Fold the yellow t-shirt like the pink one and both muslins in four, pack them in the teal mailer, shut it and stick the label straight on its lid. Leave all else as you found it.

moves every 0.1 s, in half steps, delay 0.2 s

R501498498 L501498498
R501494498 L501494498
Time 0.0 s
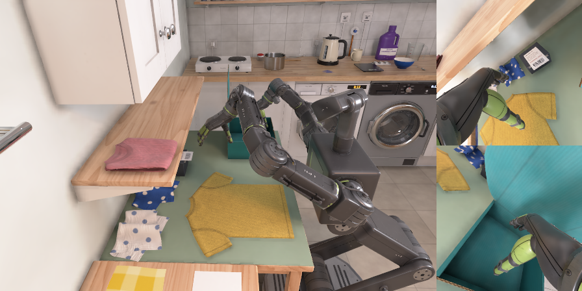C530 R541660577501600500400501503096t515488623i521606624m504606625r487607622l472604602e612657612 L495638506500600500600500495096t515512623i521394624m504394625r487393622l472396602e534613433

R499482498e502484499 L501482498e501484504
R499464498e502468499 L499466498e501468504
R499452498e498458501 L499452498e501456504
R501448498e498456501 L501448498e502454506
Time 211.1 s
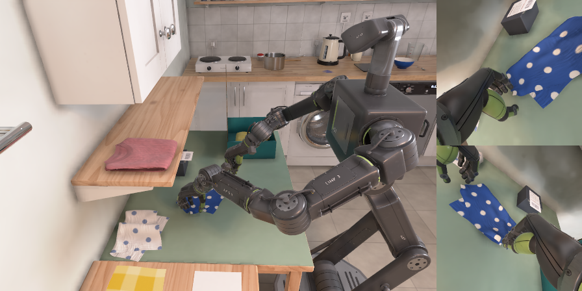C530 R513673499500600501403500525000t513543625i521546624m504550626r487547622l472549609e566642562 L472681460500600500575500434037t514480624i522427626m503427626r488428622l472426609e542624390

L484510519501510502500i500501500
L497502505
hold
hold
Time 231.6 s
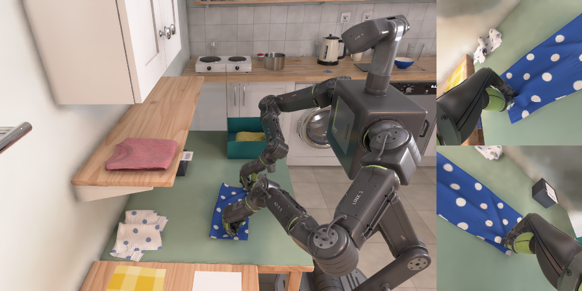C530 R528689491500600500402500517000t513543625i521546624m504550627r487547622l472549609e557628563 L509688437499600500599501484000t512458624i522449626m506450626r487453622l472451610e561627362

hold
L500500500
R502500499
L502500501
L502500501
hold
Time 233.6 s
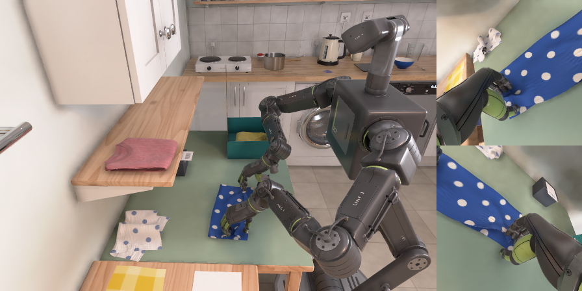C530 R531690491500600500402500517032t515523624i521569625m504570625r487570621l472572609e557629563 L511688437499600500599501484038t515480624i521426626m504427625r488426622l473424609e562628361

R508500498 L509500502
R504500501 L506500500
R502502501 L506500500
L504500501
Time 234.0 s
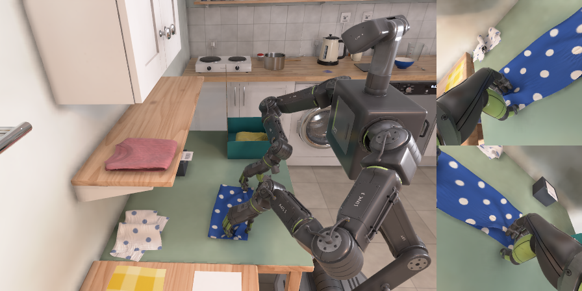C530 R532690490500600500402500517032t515524624i521570625m504570625r487570621l472572609e558630563 L513689436499600500599501484038t515480624i521426626m504427625r488426622l473424609e563628360

hold
Ri500501501m500499500
hold
hold
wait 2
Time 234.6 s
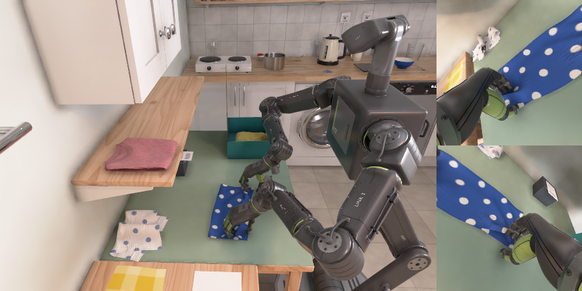C530 R532690491500600500402500517032t515524624i521570626m504570625r487570621l472572609e558630563 L513689436499600500599501484038t515480624i521426626m504427625r488426622l473424609e563628360

R501482502 L500478500501504498500
R502466501500498500500 L500460500501510498500
R502470501 L496464499500520500500
R501482504 L494478500500532500500
R501488504500498500500 L494486500500536500500
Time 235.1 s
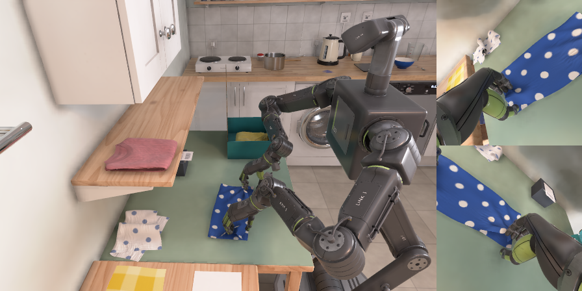C530 R532686491500600500401500517032t515524624i521570626m504570625r487570621l472572609e557628563 L513684436500600500598500478038t515480624i521426626m504427625r488426622l473424609e563626359

R501490504 L493486498500536500500
R501490504 L494486500500536500500
R503490503498498501500 L494484500500538500500
R503490503 L494484500500538500500e494468493
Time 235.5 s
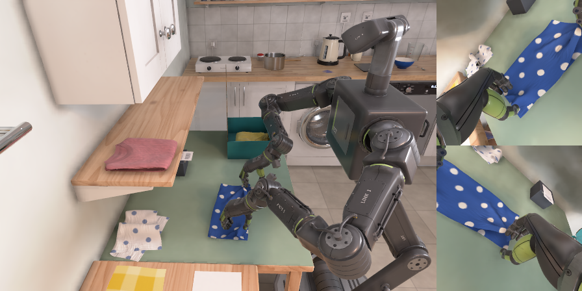C530 R532684491500600500401500516032t515524624i521570626m504570625r487570621l472572609e557627564 L511681436500600500588500453038t515480624i521426626m504427625r488426622l473424609e564621356

R501490504 L494484500502536499500
R501492504 L494488500502536499500
R503492503500498500500 L494492500500536500500
R503494503 L492494500500536500500
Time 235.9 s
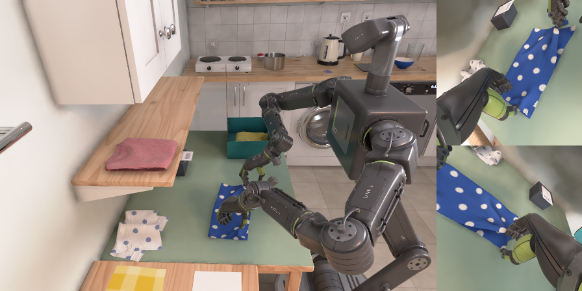C530 R532682492500600499401500515032t515524624i521570626m504570625r487570621l472572609e558626566 L510678436501600500572500431038t515480624i521426626m504427625r488426622l473424609e563614354

R501494504 L492498502500538500500
R501494504 L492498502500538500500
R503494503 L494498500500538500500
R503494503 L494498500500538500500
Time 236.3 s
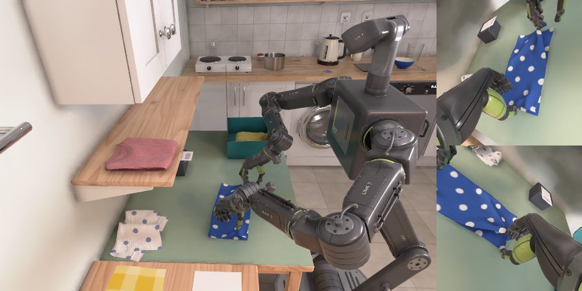C530 R532681493500600499401500514032t515524624i521570626m504570625r487570621l472572609e558625566 L507678436500600500550500414038t515480624i521426626m504427625r488426622l473424609e561611355

R501494504501498502500 L494498502500538500500
R501494504 L494498502500536500500
R503494503 L494498502500536500500
R503494503 L492498502500538500500e480504524
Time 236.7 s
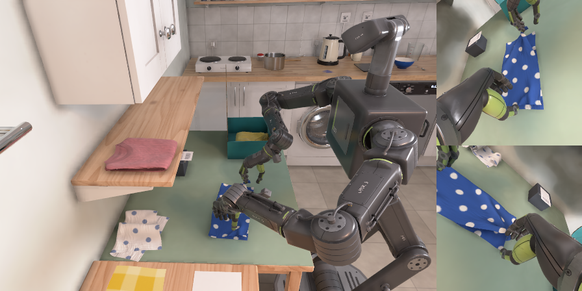C530 R532680493499600500401499513032t515524624i521570626m504570625r487570621l472572609e558625567 L505678436501600500524500403038t515480624i521426626m504427625r488426622l473424609e558612357

R503494503 L492498502500538500500
R503494503 L492498500500538500500
R503494503 L494498500500534500500
L496496501500520500500
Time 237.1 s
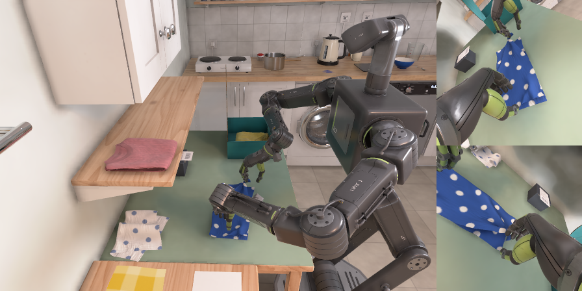C530 R532679494499600500401499513032t515524624i521570626m504570625r487570621l472572609e559624568 L503678436501600500497500400038t515480624i521426626m504427625r488426622l473424609e554614362

hold
L502498499499502502500
hold
L502498501500500500500
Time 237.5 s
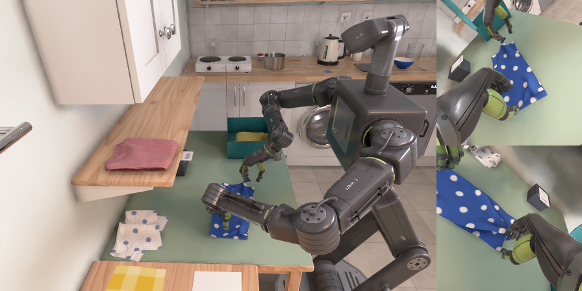C530 R532679494499600500401499513032t515524624i521570626m504570625r487570621l472572609e559624568 L502678436501600500484500401038t515480624i521426626m504427625r488426622l473424609e552615366

L502498501
R502500499
R508510498e497500495
R513520494501500498500
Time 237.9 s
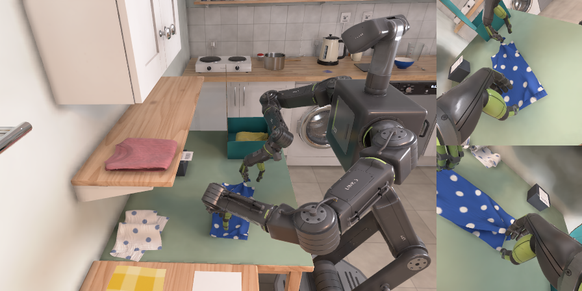C530 R532679494499600500401499513032t515524624i521570626m504570625r487570621l472572609e559624568 L502678436500600500484500401038t515480624i521426626m504427625r488426622l473424609e551615366

R514524492
R516526491500502500500
R513528494500504500500
R508526498500504500500
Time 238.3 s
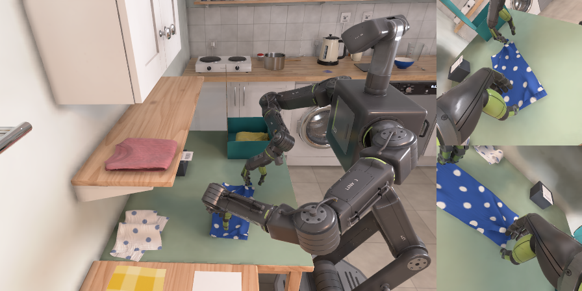C530 R534684493501600500401501513032t515524624i521570626m504570625r487570621l472572609e558625567 L503678436500600500484500401038t515480624i521426626m504427625r488426622l473424609e552615366

R504516499
hold
hold
hold
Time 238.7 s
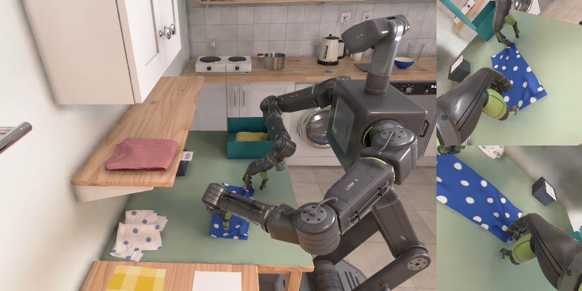C530 R536688492500600500401500515032t515524624i521570626m504570625r487570621l472572609e559629565 L502678436500600500484500401038t515480624i521426626m504427625r488426622l473424609e552615366

Rt497484500i500505500m500492502r499493502l499490500
Rm501485494r500485495l501486498
Rm501485494r501485495l502486498
R502498501m501486492r502486494l504488496
Rm500487492r502487493l505488495
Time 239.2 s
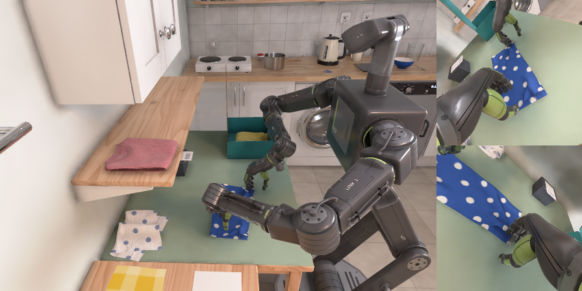C530 R536688492500600500401500515041t513510625i521575626m504558622r487559619l472560608e559629565 L502678436500600500484500401038t515480624i521426626m504427625r488426622l473424609e552615366

Rm500488491r501487492l504489495
Rm501492493r501490492l503492495
Rl502496496
Rm500499499l502498497
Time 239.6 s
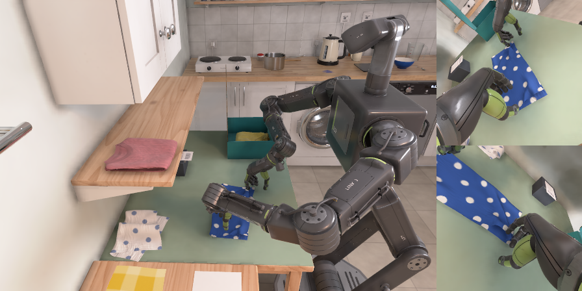C530 R536688492500600500401500515036t512508624i521575626m505542612r489542610l477545603e559629565 L502678436500600500484500401038t515480624i521426626m504427625r488426622l473424609e552615366

Rr500499499l501498497
hold
hold
R502476501 L506508507
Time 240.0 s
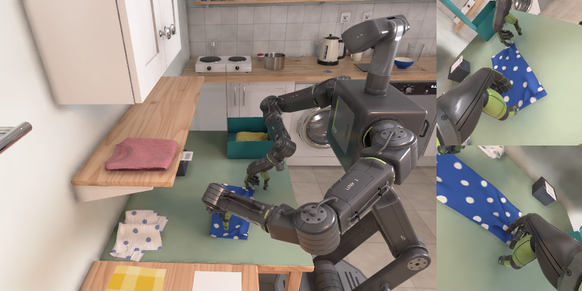C530 R536688492500600500401500515035t512508624i521575626m505540610r490539606l479542598e559629565 L502678436500600500484500401038t515480624i521426626m504427625r488426622l473424609e552615366

R502456506 L508516512
R496450516501498502500e496468518 L510516514500498500500
R490454525501494502500e504460530 L508512512
R487456530500492500500 L507510511501498502500
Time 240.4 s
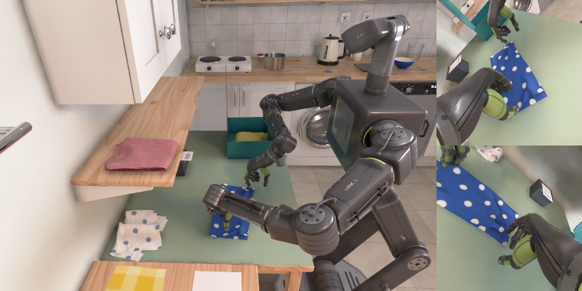C530 R535683493500600500401500515035t512508624i521575626m505540610r490539606l479541597e559627566 L503680438500600500484500401038t515480624i521426626m504427625r488426622l473424609e551616367

R488458532500492500500 L507510511
R487460535500492500500 L506508509500496500500
R485460535500492500500 L505508505
R485464535500492500500 L503508503
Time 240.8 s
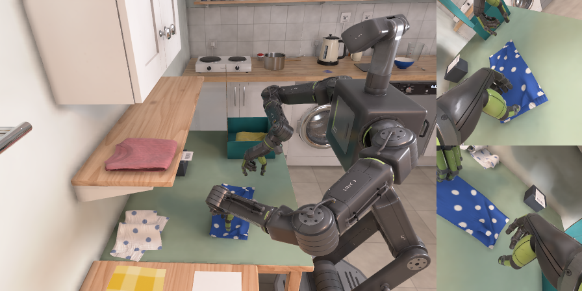C530 R532674500500600500400500509035t512508624i521575626m505540610r490539606l479541597e561619573 L504683440500600500485500401038t515480624i521426626m504427625r488426622l473424609e551617367

R484466531500494500500 L503508503500498500500
R491478519 L503504503
hold
hold
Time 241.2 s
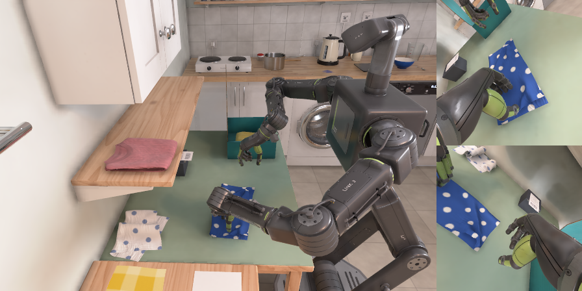C530 R529667507500600500400500505035t512508624i521575626m505540610r490539606l479541597e566612581 L505685441500600500487500401038t515480624i521426626m504427625r488426622l473424609e551618368

R502498499
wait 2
L502502499
L502506499
L502510501501500502500
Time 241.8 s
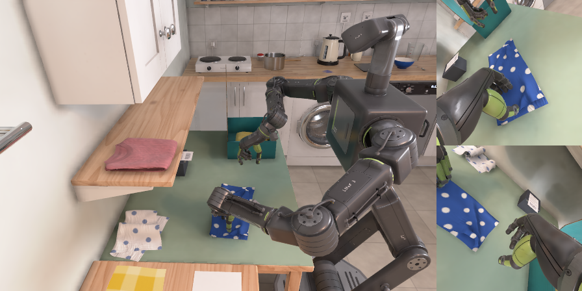C530 R528666507500600500400500505035t512508624i521575626m505540610r490539606l479541597e567612582 L505685441500600500487500401038t515480624i521426626m504427625r488426622l473424609e551619368

L502508501
L502504499
L502500499
hold
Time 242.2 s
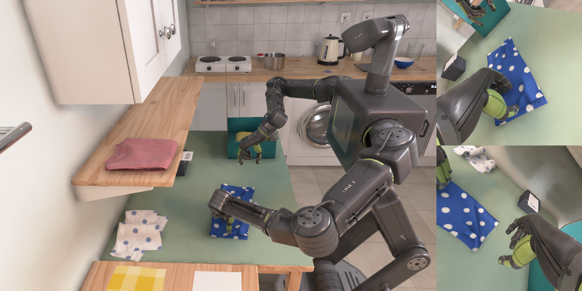C530 R528666507500600500400500505035t512508624i521575626m505540610r490539606l479541597e567612582 L505687441500600500487500401038t515480624i521426626m504427625r488426622l473424609e552620368

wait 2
L502502499
L502504499
L502504499
L502504501
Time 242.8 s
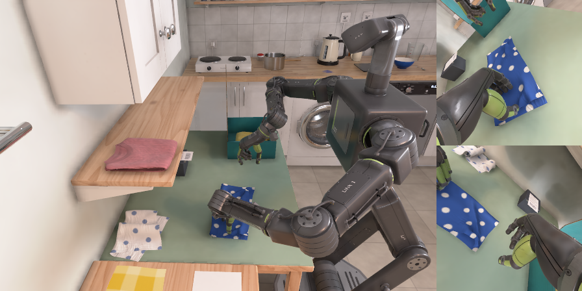C530 R528666507500600500400500505035t512508624i521575626m505540610r490539606l479541597e567612582 L505688441500600500487500401038t515480624i521426626m504427625r488426622l473424609e552620368

L502506501
L502506499
L501504498
L501506498
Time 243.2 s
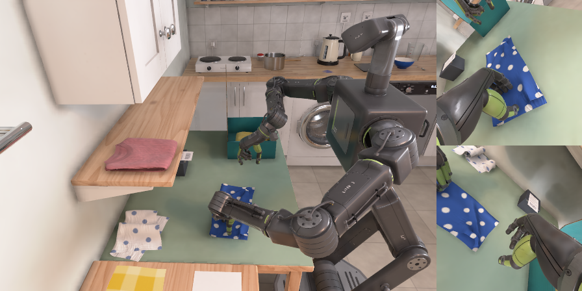C530 R528666507500600500400500505035t512508624i521575626m505540610r490539606l479541597e567612582 L505689441500600500487500401038t515480624i521427626m504427625r488426622l473424609e552621369

hold
L501506498498500501500t500499500i501501500
hold
hold
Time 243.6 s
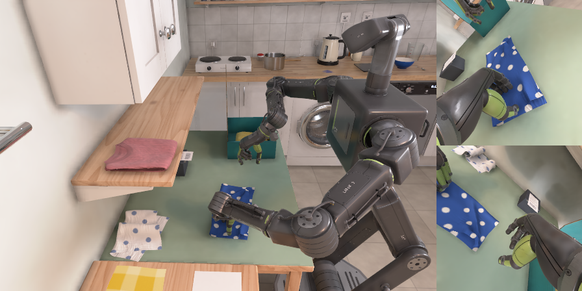C530 R529666507500600500400500505035t512508624i521575626m505540610r490539606l479541597e567612582 L505689442500600501487501401038t515480624i521427626m504427625r488426622l473424609e552621369

R502498499
hold
Lt500495500i500505500m500505500r500505500l500505500
L503506497
L502506499i499506500m500505500r500505500l500505500
Lt500496500i499506500m500505500r500505500l500505500
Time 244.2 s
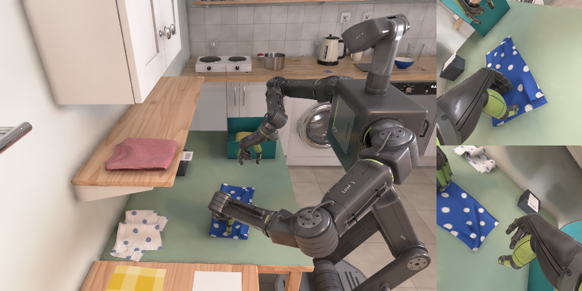C530 R529666507500600500400500505035t512508624i521575626m505540610r490539606l479541597e567612582 L505689442499600501488500401033t515478624i522429626m504430625r488429622l473427609e552621369

Lt500496500i500506500m500505500r500505500l500505500
L503506495t500496500i500506500m500505500r500505500l500505500
Lt500495500i500506500m500505500r500505500l500505500
Lt500495500i500506500m500505500r500505500l500505500
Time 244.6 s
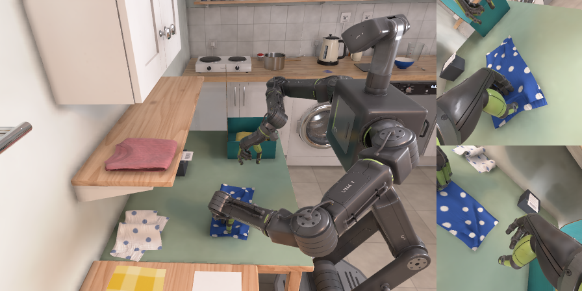C530 R529666507500600500400500505035t512508624i521575626m505540610r490539606l479541597e567612582 L505689442499600500487500401023t515474624i521435626m504436625r488435622l473433609e552621369

Lt500495500i500506500m500505500r500506500l500505500
Lt500495500i500507500m500505500r500506500l500505500
L503506495t500495500i500507500m500505500r500506500l500505500
Lt500494500i500507499m500505500r500506500l500505500
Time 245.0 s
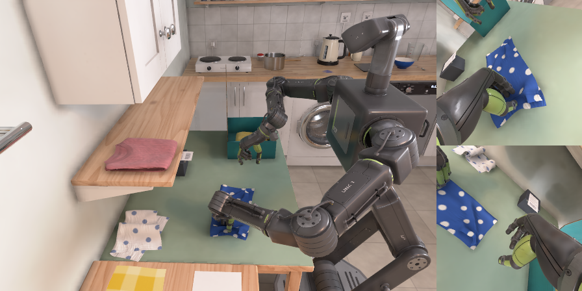C530 R529666507500600500400500505035t512508624i521575626m505540610r490539606l479541597e567612582 L505689442499600500487500401012t515469625i521442626m504442625r488442622l473440609e552621369

Lt500494500i500508499m500506500r500506500l500505500
Lt500493499i500508498m500506499r500506500l500505500
L503506495t500489497m500504498l500506500
Lt502474490i498513495m501508496
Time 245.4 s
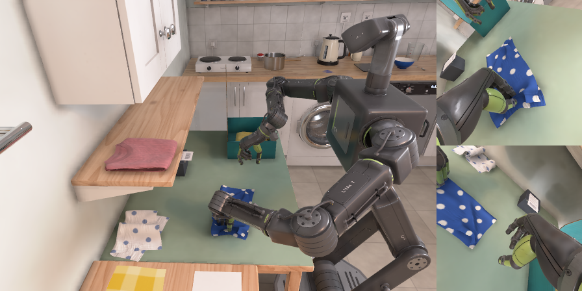C530 R529666507500600500400500505035t512508624i521575626m505540610r490539606l479541597e567612582 L505689442499600500487500401003t515466626i521449626m504446626r488450622l472446609e552621369

Lt504461481i497520491m501512494r500501499
L503504495t505458477i497522489m501513493
L503504495t505459478
hold
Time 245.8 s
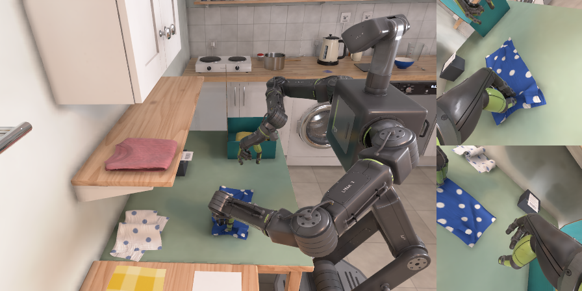C530 R529666507500600500400500505035t512508624i521575626m505540610r490539606l479541597e567612582 L505689442499600500487500401000t516463625i521450625m504448626r488453622l472451609e552621369

L504506499m501512494
hold
hold
L502506499
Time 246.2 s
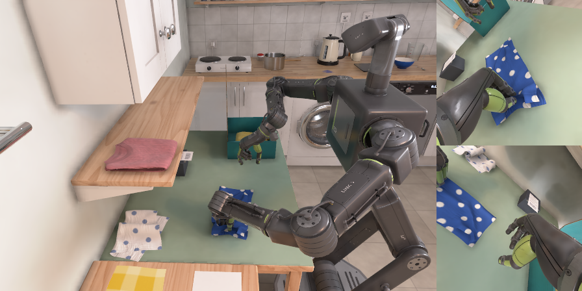C530 R529666507500600500400500505035t512508624i521575626m505540610r490539606l479541597e567612582 L505689442499600500487500401000t516463625i522450626m502449625r488453621l473451609e552621369

hold
L504504501
L504506501
hold
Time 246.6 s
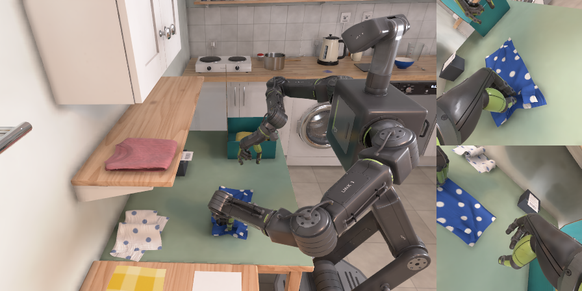C530 R529666507500600500400500505035t512508624i521575626m505540610r490539606l479541597e567612582 L505689442499600500488500401000t516462625i522449626m502450625r488453621l473451609e551621370

L502504501
hold
L504506499
hold
hold
